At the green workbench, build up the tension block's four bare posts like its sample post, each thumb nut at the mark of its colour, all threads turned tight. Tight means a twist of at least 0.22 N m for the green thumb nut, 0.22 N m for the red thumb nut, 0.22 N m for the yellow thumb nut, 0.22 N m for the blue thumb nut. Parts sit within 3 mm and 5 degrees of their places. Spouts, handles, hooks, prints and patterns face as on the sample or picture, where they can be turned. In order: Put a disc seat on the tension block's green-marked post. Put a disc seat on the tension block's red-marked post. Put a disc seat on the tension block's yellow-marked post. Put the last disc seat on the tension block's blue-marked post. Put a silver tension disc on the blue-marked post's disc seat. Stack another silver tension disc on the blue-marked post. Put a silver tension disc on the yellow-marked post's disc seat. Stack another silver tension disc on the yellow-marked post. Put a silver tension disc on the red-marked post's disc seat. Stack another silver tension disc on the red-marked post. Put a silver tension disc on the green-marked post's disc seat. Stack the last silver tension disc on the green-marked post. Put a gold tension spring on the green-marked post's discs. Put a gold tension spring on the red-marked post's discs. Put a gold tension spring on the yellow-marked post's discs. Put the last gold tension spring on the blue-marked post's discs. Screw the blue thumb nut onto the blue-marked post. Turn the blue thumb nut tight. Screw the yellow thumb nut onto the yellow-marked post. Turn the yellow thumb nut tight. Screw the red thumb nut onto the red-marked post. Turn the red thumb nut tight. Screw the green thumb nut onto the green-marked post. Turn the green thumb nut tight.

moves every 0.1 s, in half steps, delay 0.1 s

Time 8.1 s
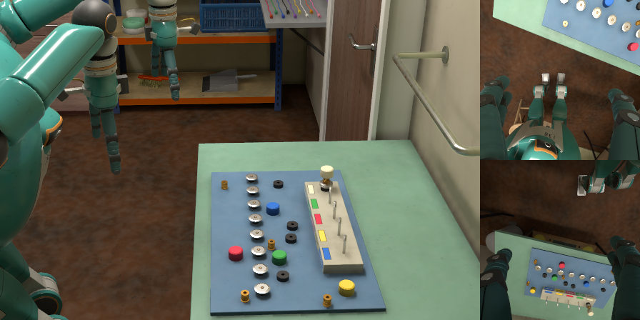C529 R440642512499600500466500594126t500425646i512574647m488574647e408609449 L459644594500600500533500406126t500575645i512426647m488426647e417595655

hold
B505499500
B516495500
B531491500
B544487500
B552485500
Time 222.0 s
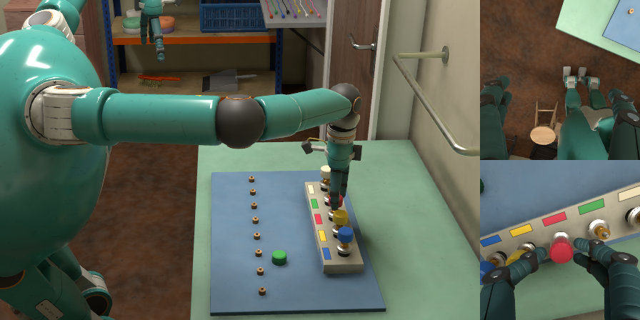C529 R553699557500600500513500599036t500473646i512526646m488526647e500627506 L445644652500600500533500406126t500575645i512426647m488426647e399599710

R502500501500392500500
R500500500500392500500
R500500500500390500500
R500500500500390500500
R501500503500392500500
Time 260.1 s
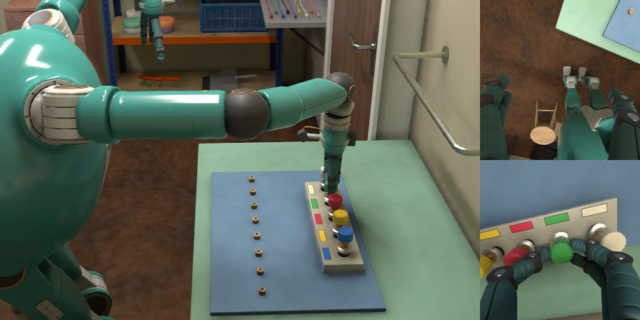C529 R553699573500600500523500597025t500479645i512521646m488521646e502629519 L445644652500600500533500406126t500575645i512426647m488426647e399599710

R500500500t500497500i500504500m500504500
Ri500503500
hold
R500500500500476500500t500498500i500501500
R500500500500432500500i500501500m500501500
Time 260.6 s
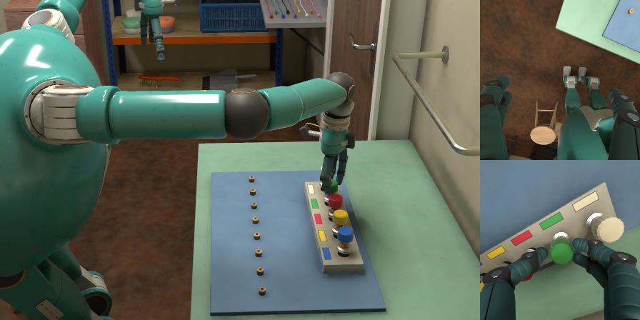C529 R553699573500600500539500592033t500475645i512525646m488525647e502629519 L445644652500600500533500406126t500575645i512426647m488426647e399599710

R502500501500400500500
R502500501500392500500m500501500
R500500500500392500500i500501500
R500500500500390500500t500499501
R502500501500390500500
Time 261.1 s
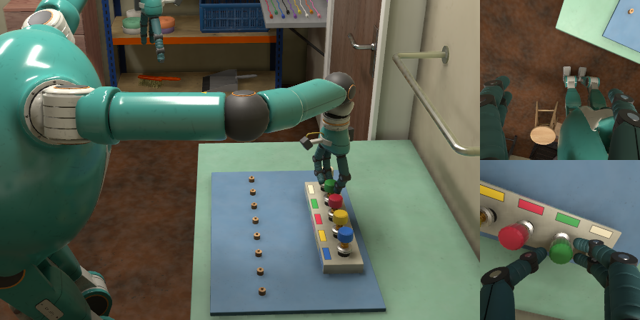C529 R553699573500600500450500586035t500474645i512526646m488526647e502630519 L445644652500600500533500406126t500575645i512426647m488426647e399599710

R502500501500390500500
R500500500500392500500e500496500
R499500502500390500500
R501500503500390500500
R499502502500390500500
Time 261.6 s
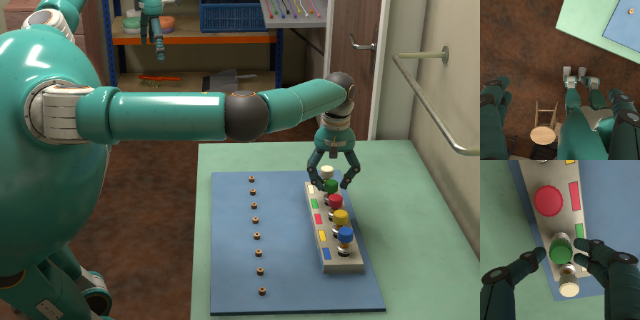C529 R553699573501600501400501501036t500473646i512526646m488526647e502630519 L445644652500600500533500406126t500575645i512426647m488426647e398599710

R499500502500390500500
R500500500500390500500
R499500502500390500500
R497500501500392500500
R497500501500392500500
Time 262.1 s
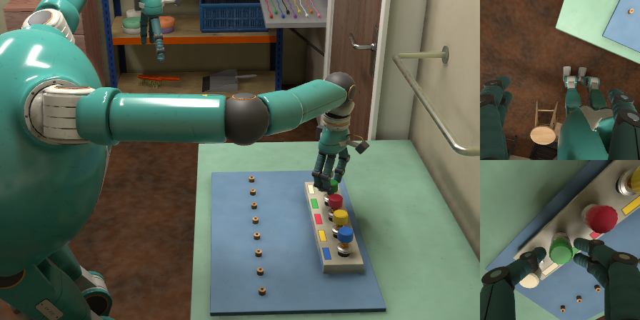C529 R553699573500600501447501415036t500473646i512526646m488526647e502631519 L445644652500600500533500406126t500575645i512426647m488426647e399599710

R498500499500390500500
R500500500500390500500
R500500500500390500500
R498500499500392500500
R498500499500392500500
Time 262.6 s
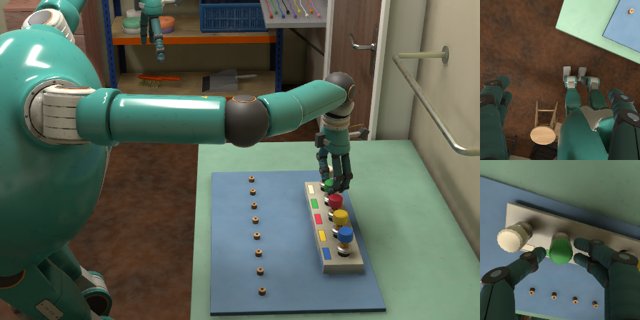C529 R553699573500600501546501411036t500473646i512526646m488526647e502632519 L445644652500600500533500406126t500575645i512426647m488426647e399599710

R498500499500390500500
R498500499500390500500
R501500498500390500500
R501500498500390500500
R501500498500390500500t500503499m500499500
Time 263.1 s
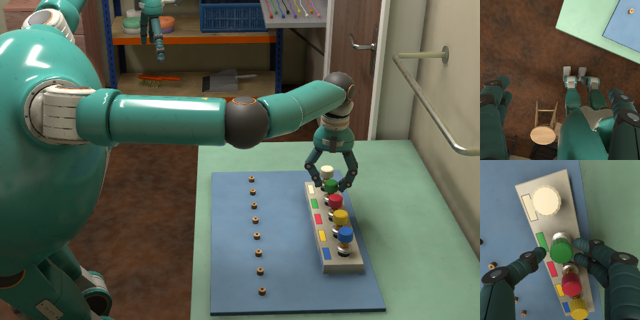C529 R552699573500600500600500493036t500473646i512526646m488526647e502633518 L445644652500600500533500406126t500575645i512426647m488426647e399599710

R501500498500392500500t500507498i500496499m500495499
R501500498500418500500t500505500i500496500m500495500
Rt500504500m500495500
R499500502500518500500t500503501i500497501m500496501
R499500502500564500500t500499500i500496500m500501500e501492503
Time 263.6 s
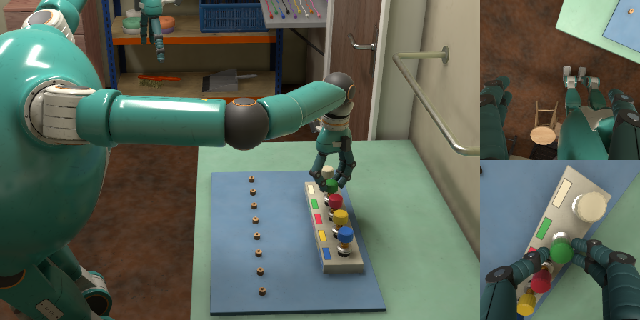C529 R552699573500600500583500555027t500478645i512523646m488522647e502634518 L445644652500600500533500406126t500575645i512426647m488426647e399599710

R499500502500592500500t500502499i500499500m500498499
R499502502500600500500t500515495i500490497m500488496
R500500500500602500500t500526488i500482493m500479492
R502500501502602501500t500527487i500479492m500477491
R502500501500602500500t500522490i500483494m500482493
